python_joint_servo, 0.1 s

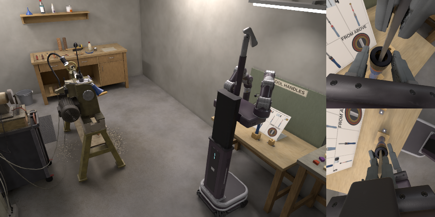R joints -37 44 25 76 -11 36 105, 441 64 368, 6 -9 -99, -86 -52 0, 10. L joints 3 37 82 61 127 55 1, 441 66 276, 54 -62 -57, -76 -65 -1, 47. Torso joints 928. Base. Camera -1439 -1228 1524, 42 76 -49, 88 -48 0
right.servo_j([-0.643, 0.763, 0.439, 1.323, -0.194, 0.631, 1.830])
right.gripper.move(0.010)
left.servo_j([0.059, 0.639, 1.423, 1.057, 2.214, 0.954, 0.010])
left.gripper.move(0.047)
torso.move(0.928)
base.move(0.000, 0.000, 0.000)

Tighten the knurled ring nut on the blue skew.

right.servo_j([-0.636, 0.787, 0.430, 1.278, -0.153, 0.704, 2.250])
right.gripper.move(0.000)
left.gripper.move(0.046)
